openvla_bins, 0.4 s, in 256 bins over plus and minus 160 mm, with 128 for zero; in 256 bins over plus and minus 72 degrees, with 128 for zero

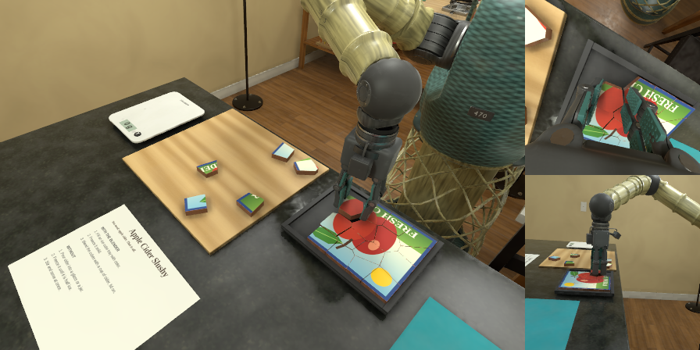R 180 48 621, -1 74 67, 81 40 -43, 42. Camera 505, 0 -73 -68

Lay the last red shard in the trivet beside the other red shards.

129 134 129 128 128 128 88
